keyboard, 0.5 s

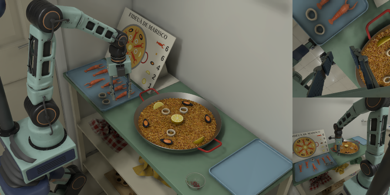R -111 1013 1328, 2 100 0, 97 -2 25, 53. Base. Camera 1898, 0 61 79, 100 0 0

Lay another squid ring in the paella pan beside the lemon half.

> a70 f27 w54 e3
